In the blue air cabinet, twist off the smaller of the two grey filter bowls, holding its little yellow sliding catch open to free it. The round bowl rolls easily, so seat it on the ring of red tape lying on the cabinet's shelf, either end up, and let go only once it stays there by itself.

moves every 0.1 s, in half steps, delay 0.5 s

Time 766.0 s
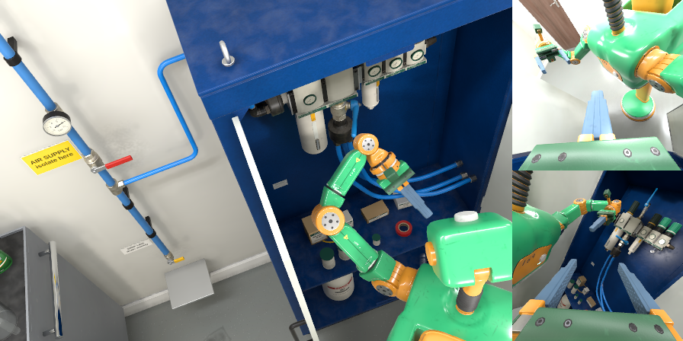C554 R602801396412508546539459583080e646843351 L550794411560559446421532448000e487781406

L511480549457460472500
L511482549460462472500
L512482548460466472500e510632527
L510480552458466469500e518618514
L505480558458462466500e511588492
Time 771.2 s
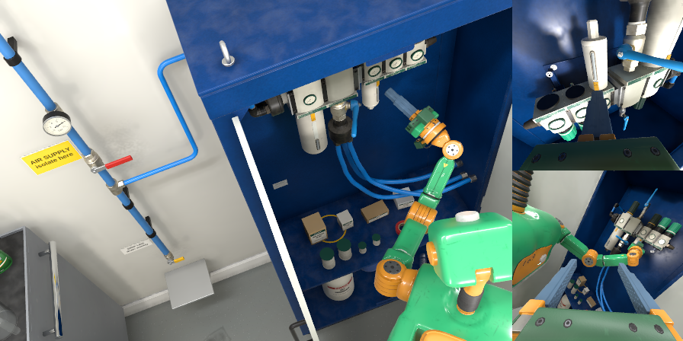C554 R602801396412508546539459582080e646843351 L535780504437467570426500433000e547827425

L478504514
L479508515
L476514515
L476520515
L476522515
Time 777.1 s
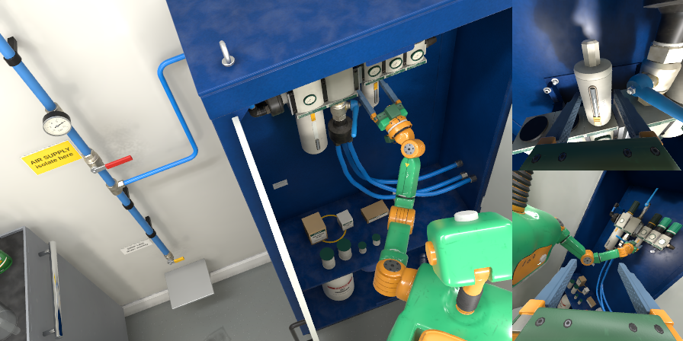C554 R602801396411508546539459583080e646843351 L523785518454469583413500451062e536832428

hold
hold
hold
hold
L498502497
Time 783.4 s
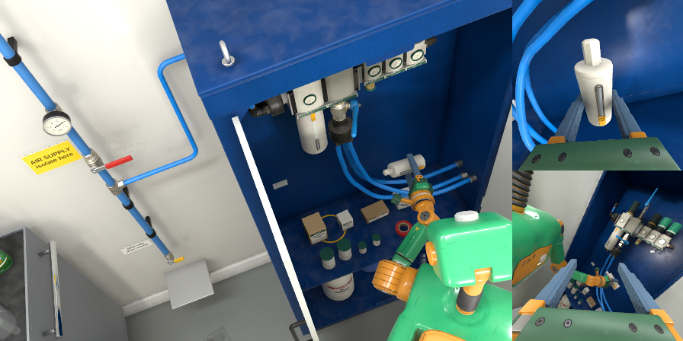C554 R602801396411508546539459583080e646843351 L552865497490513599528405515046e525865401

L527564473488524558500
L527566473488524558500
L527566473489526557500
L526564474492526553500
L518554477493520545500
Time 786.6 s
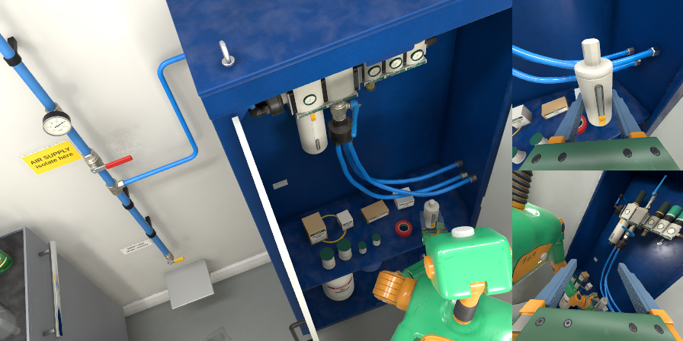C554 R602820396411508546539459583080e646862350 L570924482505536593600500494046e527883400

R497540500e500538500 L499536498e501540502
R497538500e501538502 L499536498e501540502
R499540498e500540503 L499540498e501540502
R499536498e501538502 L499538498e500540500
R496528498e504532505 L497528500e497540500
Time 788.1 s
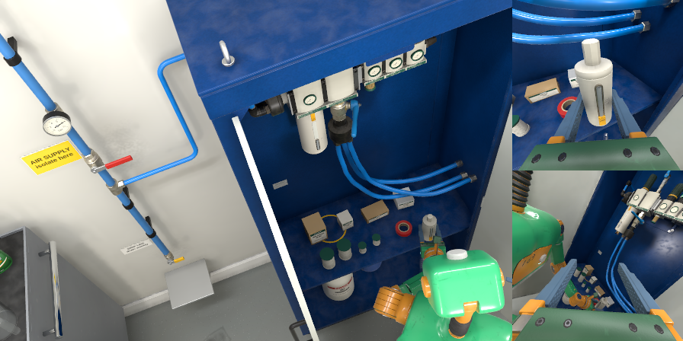C554 R602845396411508546539459583080e646887351 L570948482505536593600500494046e526909400

L435508540507488500500
L451516528506492501500
L472522516503496500500
L486520505500498500500
L496514501
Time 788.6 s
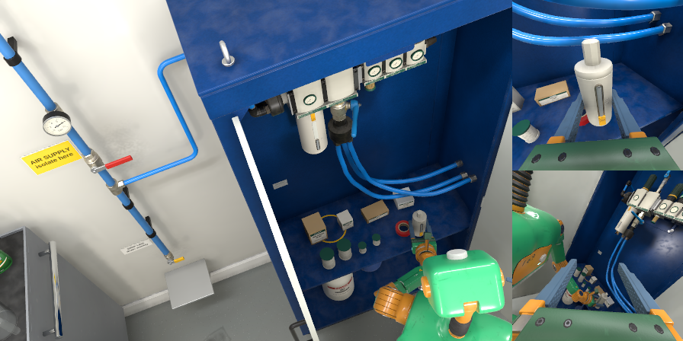C554 R602845396411508546539459583080e646887351 L560948488500533594600500500046e523908402

L499512498
L500508497
hold
L499500498
hold
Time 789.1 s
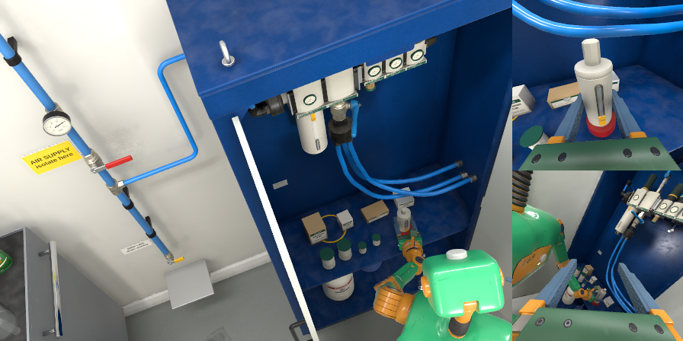C554 R602845396412508546539459583080e646887351 L549952495494529596600500506046e524906406

hold
hold
hold
L499502498
L499504498
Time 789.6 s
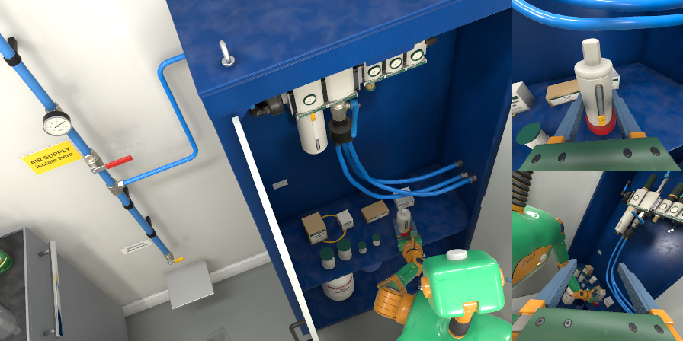C554 R602845395411508546539459583080e646887351 L549954495495529596600500506046e527905407

hold
hold
L499506498499500498526
hold
L497500500
hold
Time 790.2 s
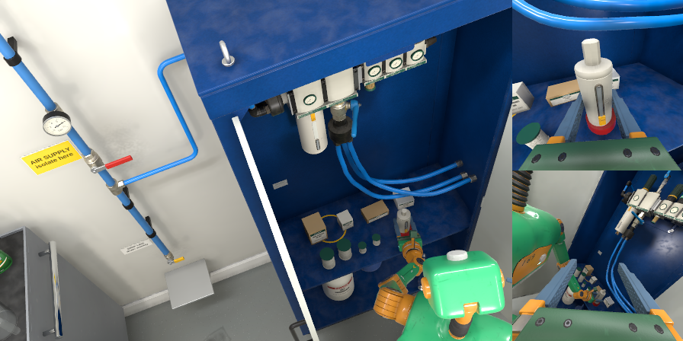C554 R602845395411508546539459582080e646887351 L549954495494529596600500506046e527905407

L498496494
L500494483
L501488467
L503482446
L504478430
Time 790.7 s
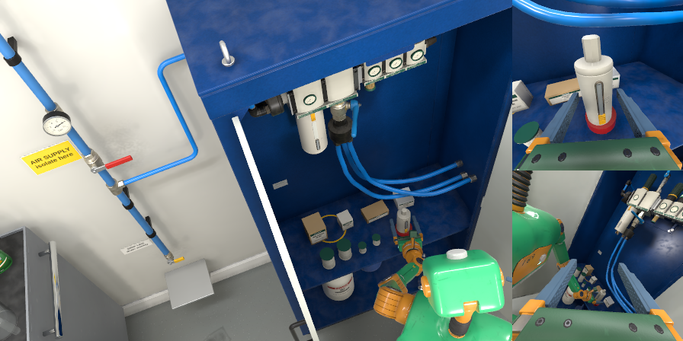C554 R602845396411508546539459583080e646887351 L549955495495530595600500506072e527905407

L502474422
L503474419
L503478429
L501484447
L502492472
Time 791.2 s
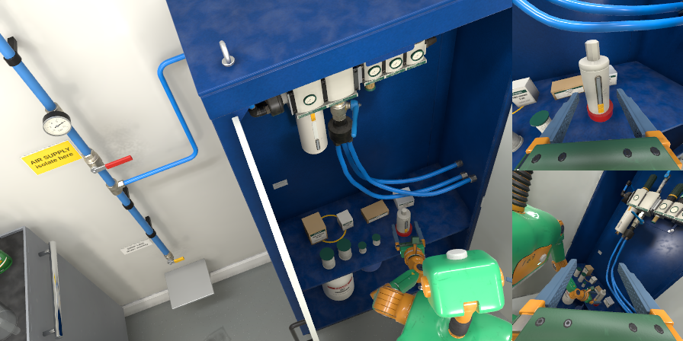C554 R602845396411508546539459583080e646887351 L549952486494530595600500506072e521909401

hold
L499500498
hold
hold
hold
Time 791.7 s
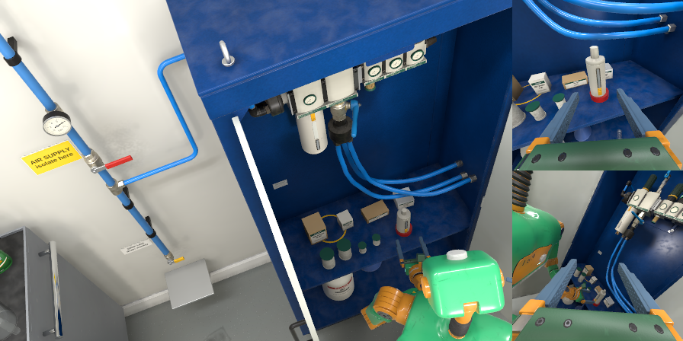C554 R602845395411508546539459583080e646887351 L550947468494530595600500506072e512912389

hold
hold
hold
hold
hold
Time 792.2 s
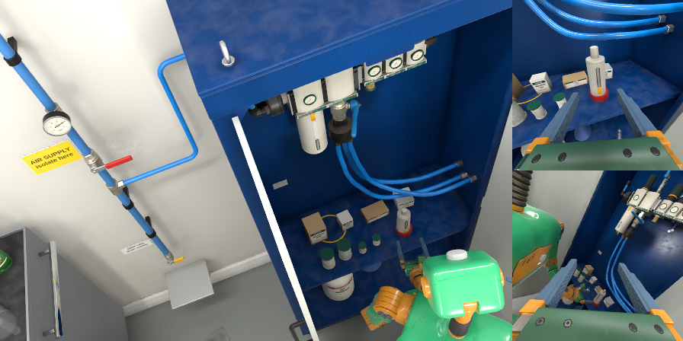C554 R602845396411508546539459583080e646887351 L550947468494530595600500506072e511912388

hold
hold
hold
hold
hold
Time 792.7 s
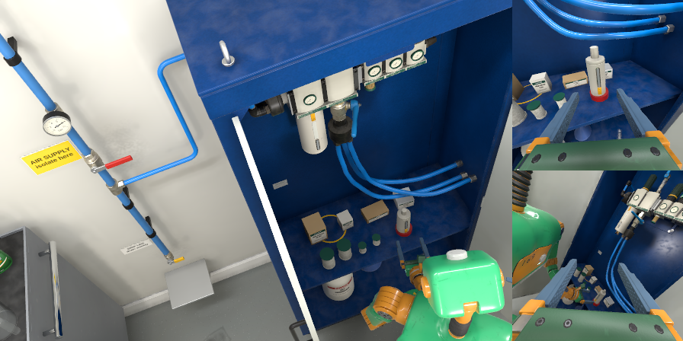C554 R602845396411508546539459583080e646887351 L550947468494530595600500506072e512912388

done
